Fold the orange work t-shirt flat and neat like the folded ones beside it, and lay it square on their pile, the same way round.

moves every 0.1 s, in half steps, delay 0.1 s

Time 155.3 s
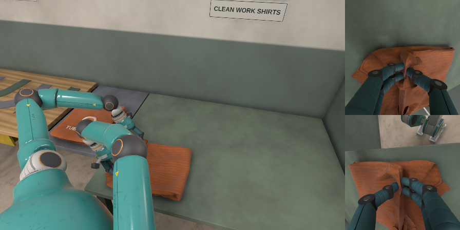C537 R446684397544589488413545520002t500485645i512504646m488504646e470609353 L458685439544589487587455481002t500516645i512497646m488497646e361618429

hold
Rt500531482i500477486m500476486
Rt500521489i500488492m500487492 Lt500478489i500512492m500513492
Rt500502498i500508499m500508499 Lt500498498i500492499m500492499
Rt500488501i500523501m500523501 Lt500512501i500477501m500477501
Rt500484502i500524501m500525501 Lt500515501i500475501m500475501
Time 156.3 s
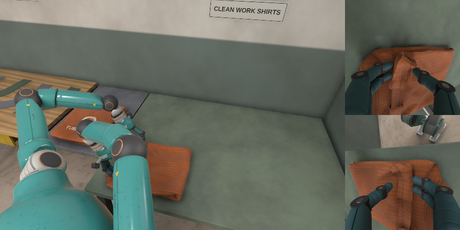C537 R446684397544589488413545520042t500470646i512528647m488529647e470609353 L458685439544589488587455481041t500530645i512471646m488472647e361618429

hold
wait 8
R488492503499500502500 L488492503501502503500
R477484507500500504500 L477484507502502505500
R475476507502498505500 L475476507502500505500
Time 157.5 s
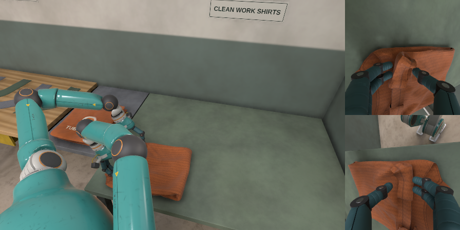C537 R445684398543589488413545520042t500470646i512529647m488529647e470609353 L457685439543589487587455480041t500530645i512471646m488471647e361617429

R480470506503498508500 L481470505503500508500
R492464503503500514500 L490464502504500515500
R504462500505500519500 L504462500505500519500
R516460498506500520500 L517460496505500519500
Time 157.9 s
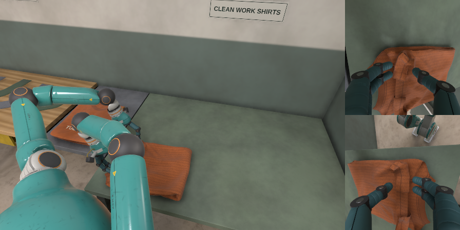C537 R441679399539592489410540520042t500471646i512529647m488529647e470606352 L453679441538592489589460479041t500529645i512471646m488471647e360615427

R522460494505500519500 L524462495505500519500
R527466494504500517500 L527466494504500517500e555510528
R527474494503502512500 L527472494503500512500e545506522
R515486496501502507500 L517484496
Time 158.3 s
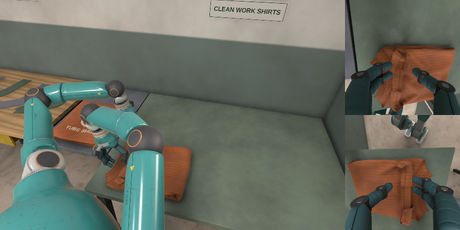C537 R445669398523597494405524521042t500471646i512529647m488529647e484598350 L457670440523597493595476478041t500529645i512471646m488471647e369619433

L505496498501500503500
R499500502
hold
L500500500
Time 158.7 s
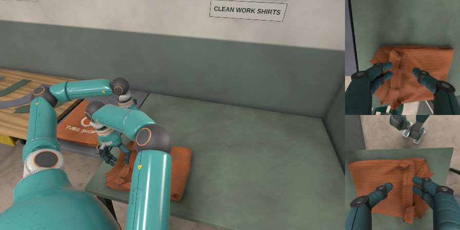C537 R447667398520598494405521522042t500471646i512529647m488529647e487597349 L459668439520598494595479478041t500529645i512471646m488471647e373619435

hold
R503500499 L500500500500498500500t500509500i500492500m500491500
R512500499 L501500498499494502500t500517500i500483500m500483500
R519500497501500503500 L502500495498490504500t500524500i500476500m500476500
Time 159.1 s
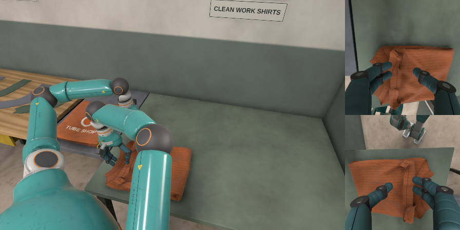C537 R447667397520598494405521522042t500471646i512529647m488529647e488597349 L459668439520598494595479478044t500531645i512470646m488470647e373619435

R524500495 L502502495500486504500t500524500i500473500m500473500
R528500497501500503500 L502502495500484504500t500528500i500477501m500474500
R528500495501500503500 L503500493498484504500t500523500i500482500m500482500
R532500497501500503500 L504500491498482504500t500515499i500486499m500486499
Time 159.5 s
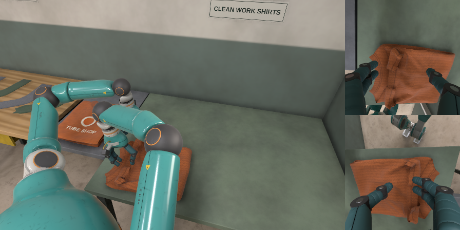C537 R453667397518598495404519522042t500471646i512529647m488529647e493596348 L459668438517598496598483489112t500566646i512437648m488436648e375620436

R537502496500500504500 L504500491499480506500t500507499
R537502494500500504500 L504500491499478506500t500502500
R539500495502500505500 L507500490499476506500t500500501
R540502498 L506502487499474508500t500499500
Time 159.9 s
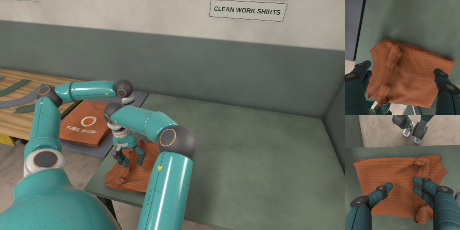C537 R461668396515599496404516522042t500471646i512529647m488529647e502595346 L460668436513599498599487505126t500576645i512426646m488426646e378620437

R542502499500500504500 L506502487499472508500
R542502499502500505500 L504502486499472508500
R539502500502500505500 L504502486499474508500
R538502499500500504500 L505502485499474508500
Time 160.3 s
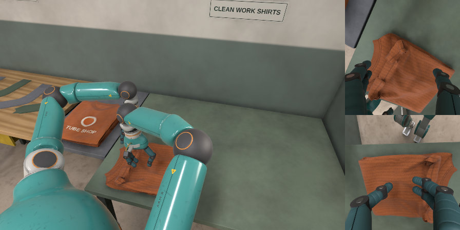C537 R470668395511599497403512522042t500471646i512529647m488529647e511595342 L461668433507600499596493526126t500575645i512426646m488426646e382621438

R537502501500500504500 L505500485499472508500
R534504502502500505500 L504500486501472507500
R533504504 L505502485501474507500
R533504505501500503500 L504504482499474506500
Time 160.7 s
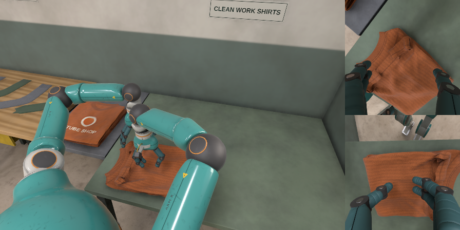C537 R477669396508600498403508522042t500471646i512529647m488529647e518596339 L462669431502600500590498543126t500575645i512426646m488426646e387621439

R530504507501500503500 L502504481500472504500e513494501
R532504507501500503500 L503502479503472503500
R532506507501500503500 L503502477503474503500
R531508509501500503500 L504506476502472505500
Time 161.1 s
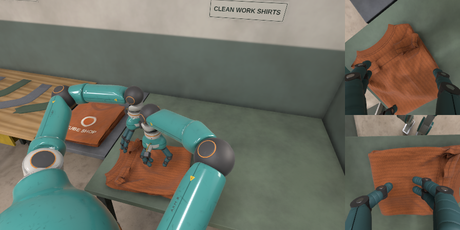C537 R485670397505600499403506522042t500471646i512529647m488529647e523598338 L462669426498600502578501563126t500575645i512426646m488426646e390621440

R530508511501500503500 L502506475503472503500
R529508513 L502508475503472503500
R529508513501500503500 L501508477502474505500
R527510512 L501510477502474505500
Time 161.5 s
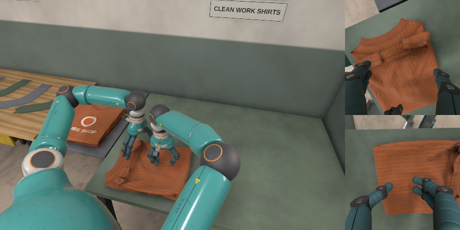C537 R491671400504600499403504522042t500471646i512529647m488529647e526600337 L463671420494600503562501578126t500575645i512426646m488426646e395621440

R525512513501500503500 L503510477503472503500
R521514511 L502512481503472503500
R520514509 L500512485503474503500
R516514507501500503500 L499514487503474503500
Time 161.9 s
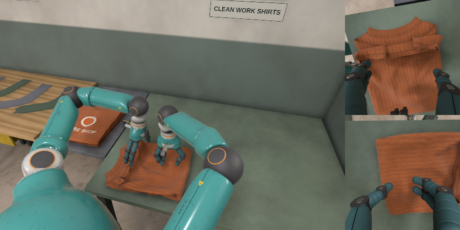C537 R496674402502600500403502522042t500471646i512529647m488529647e528603336 L463673416490599504545501589126t500575645i512426646m488426646e399622441

R512516507 L500514491503476503500
R508518506 L501516494503482503500
R507524505 L499522497503486503500
R505526502 L499526497501490503500e506506501
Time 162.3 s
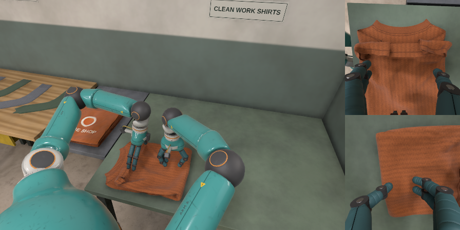C537 R499678404500600500403500522042t500471646i512529647m488529647e530606337 L463677414486599504530500596126t500575645i512426646m488426646e402623441

R504528502 L501528498501492503500e506504501
R502526501 L501528498501494503500
R502526501 L500526500501494503500
R502518501 L500516500
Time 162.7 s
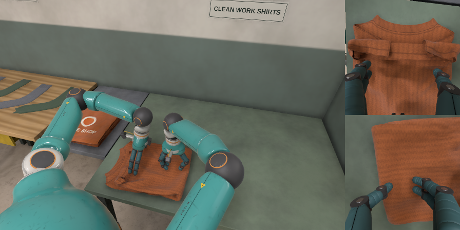C537 R500684404500600500403500522042t500471646i512529647m488529647e530609338 L463683413484599504524499597126t500575645i512426646m488426646e403625441

L500506500
hold
hold
R500504500 L500506500
R500510500499500502500 L500512500
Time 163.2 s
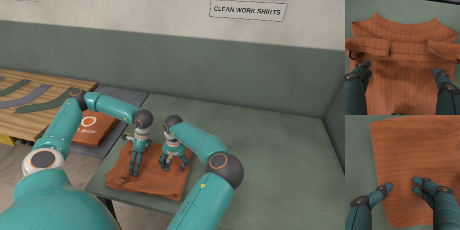C537 R500686404501600500403500522042t500471646i512529647m488529647e530610338 L463684414484599505523499597126t500575645i512426646m488426646e404626441

R500514500 L500516500502500501500
R499512502 L500518500
R499512502 L500516500
R498510499 L500514500
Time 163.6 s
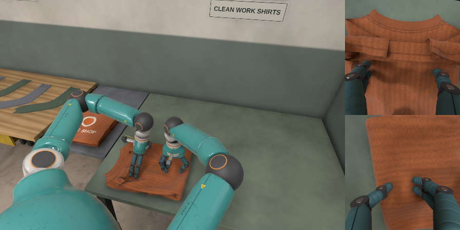C537 R500688404500600500403500522042t500471646i512529647m488529647e531612338 L463688414483598505523499597126t500575645i512426646m488426646e404627441

R500506500
hold
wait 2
R500502500
R500504500
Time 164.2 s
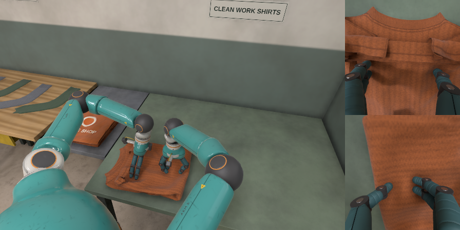C537 R500689405500600500403500522041t500471646i512529647m488529647e531613339 L463689414483598505523499597126t500575645i512426646m488426646e404628441

R500506500
R500506500
R500506500
hold
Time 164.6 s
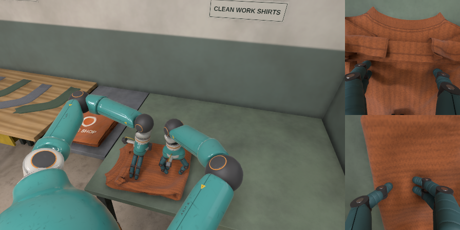C537 R500690405500600500403500522041t500471646i512529647m488529647e531613339 L463689414483598505523499597126t500575645i512426646m488426646e404628441

R500504500
R500504500
hold
R500506500
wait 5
L493502501
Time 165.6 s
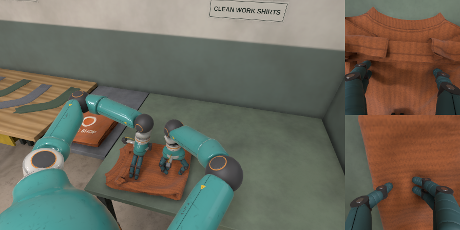C537 R500691405499600500403499522041t500471646i512528646m488528646e531614339 L463689414483598505523499597126t500575645i512426646m488426646e404628441

R501506498 L485502504
L478502506
L473502508
R500506500 L471502507
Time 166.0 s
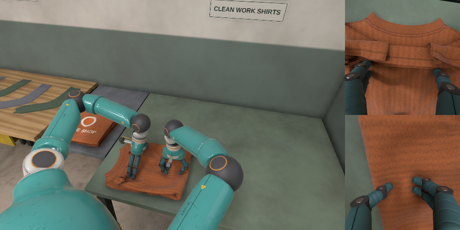C537 R500691404499600500403499522041t500471646i512528646m488528646e531614339 L459690414483598505523499597126t500575645i512426646m488426646e401628441

L473502508
L473502508
L471502507
L471502507
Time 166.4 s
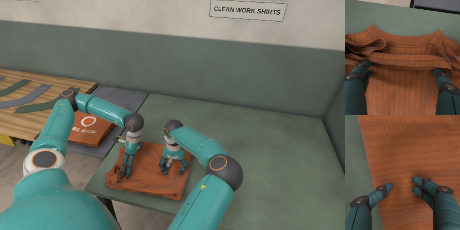C537 R500691404499600500403499522041t500470646i512528646m488528646e531614339 L453690416484598505523499597126t500575645i512426646m488426646e394627441

Rm500501501 L471502507
Rt500500499i500501501 L473500508m500501500
L473502508
L471502507
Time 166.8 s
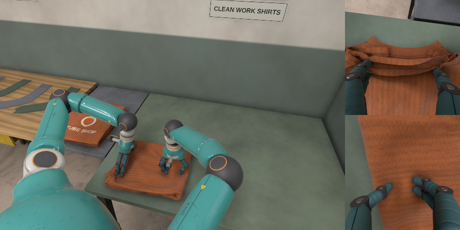C537 R500691404499600500403499522041t500471645i512528646m488528647e531614339 L446690417484599505523499597126t500575645i512426646m488426646e387625440

L472502505
Rt500500501 L478502506
L482502505
hold
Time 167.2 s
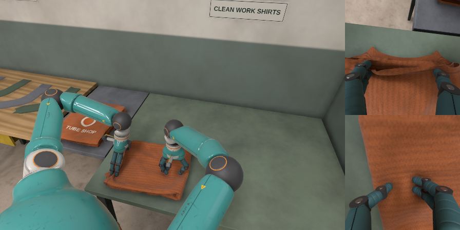C537 R500691404499600500403499522041t500470645i512528647m488528647e531614339 L441690418484599505523499597126t500575645i512426646m488426646e380623438

L497500501
Rm500502501
Lm500500501
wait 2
Rm500502500
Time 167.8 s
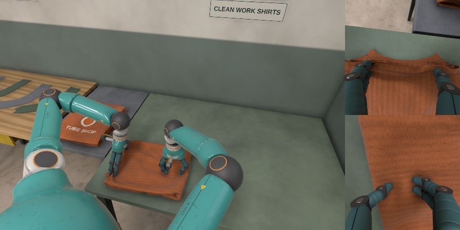C537 R500691404499600500403499522041t500471646i512528647m488528647e531614339 L440690419483598505523499597126t500575645i512426646m488426647e379623438

Ri500502500 L495500502m500501500
L485500504
L478498506
L476496505498502499500
L478492506
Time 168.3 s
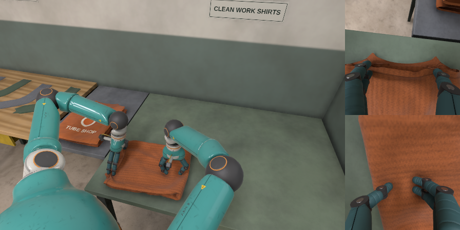C537 R500691404499600500403499522041t500471646i512529646m488528646e531614339 L438690419483598505522499597126t500575645i512426646m488427647e376622436

Ri500501501 L482484505499500497500
Rt500500499m500502501 L488478503500500496500m500499499
L492476503500500496500
L497480503
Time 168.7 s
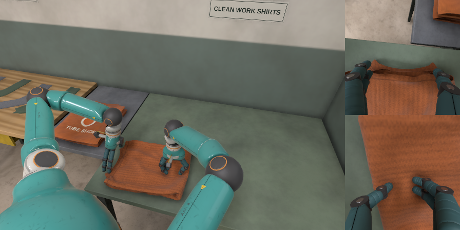C537 R500691404499600500403499522041t500471646i512529646m488528646e531614339 L433687420485599504523499597126t500575645i512426646m488427647e369619433

L497492501498500499500
Rt500500501
L500500500
hold
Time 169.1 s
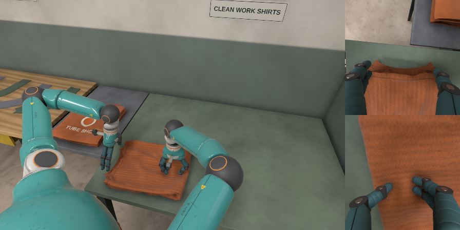C537 R500691404499600500403499522041t500471645i512528647m488528647e531614339 L432684420487599504523499597126t500575645i512426646m488426646e367617432

R500502500t500503500i500497500m500498500 L504496502500502500500t500491500i500509500m500509500
R500498500500500500500t500512497i500491498m500491498 L508490506500506500500t500488500i500513500m500513500
R501492498t500519494i500485496m500485496 L512482507498510499500t500488500i500512500m500512500
R503486499i500486497m500486497 L516478509498512499500t500491500i500511500m500512500
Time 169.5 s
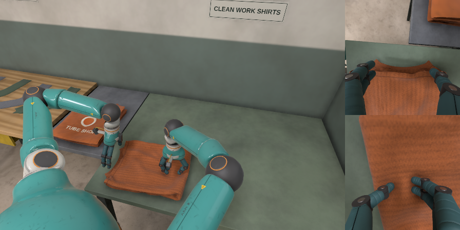C537 R500690404499600500403499522030t500477644i512524646m488524646e531614339 L434683421487599504526500596112t500565646i512437647m488436647e368617432

R501480498500500500500t500507498i500492499m500492499 L518476510498516499500t500493500i500512500m500512500
R501478498499500502500t500500502i500498501m500498501 L519472511498518499500t500494500i500512500m500512500
R501478498t500497503 L523472512498520499500t500494500i500512500m500512500
R502478496501500503500t500497502i500501501m500501501 L527474514496520498500t500494500i500512500m500512500
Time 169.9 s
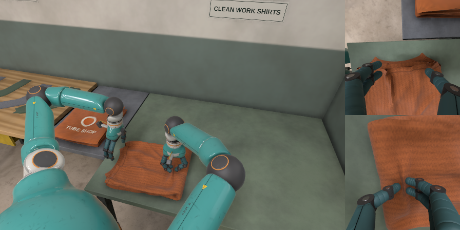C537 R500686404498600500403498522010t500487642i512514644m488514644e531612338 L438677423488599504538501593089t500556646i512450647m488450647e370617433

R502480496t500486503i500511502m500511502 L529480513496522498500t500493500i500512500m500512500
R502484495501500503500i500511502 L532486512498524499500t500491500i500512500m500512500e528500510
L523494508498516499500t500491500i500512500m500512500
Lt500490500i500512500m500512500
